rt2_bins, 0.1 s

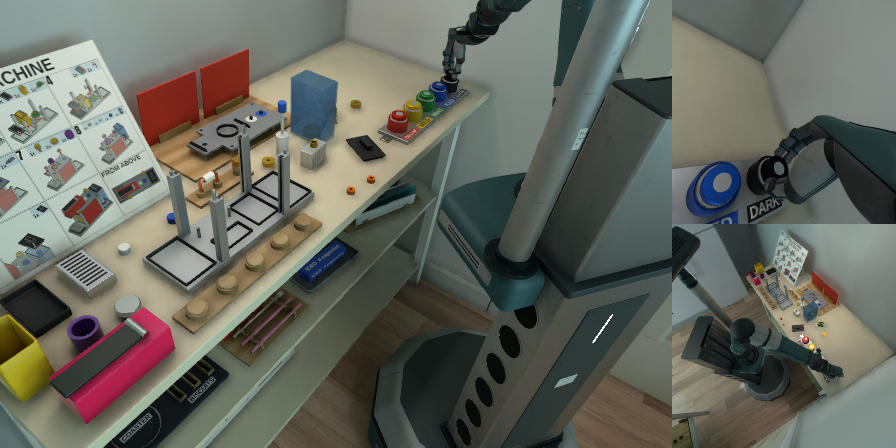R 604 -86 904, 2 0 -100, 98 -18 2, 30, tips 15 23 124, 24 68 125, 7 69 125. Base. Camera -496 670 1471, 69 -29 -66, -33 -94 7

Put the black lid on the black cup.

0 128 128 126 128 128 128 214 128 128 128 128 128 128 128 128 128 128 128 128
